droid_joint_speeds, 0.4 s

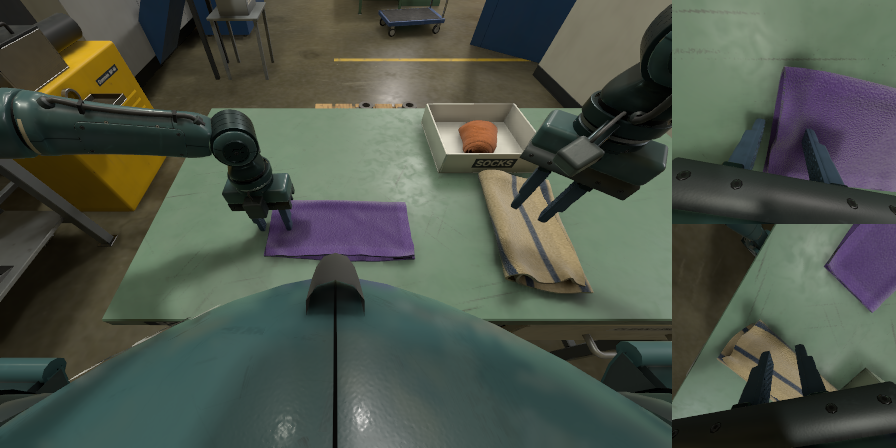R joints 105 74 -92 129 -80 97 -85, 338 -288 980, 1 0 -100, 65 76 1, 28. L joints 95 39 -111 111 89 -67 69, 411 126 835, 0 -9 -100, -3 -100 9, 46. Torso joints 348. Base. Head 0 54. Camera 101 0 1265, 58 0 -81, 0 -100 0

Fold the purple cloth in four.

[0.00, 0.00, 0.00, 0.00, 0.00, 0.00, 0.00, 0.75, -0.02, -0.06, 0.02, -0.03, 0.00, 0.00, 0.03, 0.99, 0.000, 0.000, 0.000, 0.000, 0.00, 0.00]
